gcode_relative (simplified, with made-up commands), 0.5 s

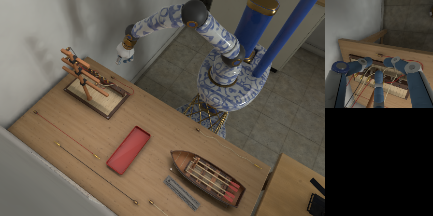R 287 -513 142, 7 -34 -94, 47 84 -26, 25, tips 0 -23 146, 17 10 146, -17 10 146. Base. Camera 883 90 1152, -42 -22 -88, -55 83 6

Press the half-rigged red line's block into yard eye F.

G91 G1 X15.7 Y0.8 Z-26.2 A-6.5 B4.6 C11.2 S25.4
M100 (thumb) 0.0 -0.5 2.5
M100 (index) 10.8 5.3 5.3
M100 (middle) -11.8 5.7 5.3
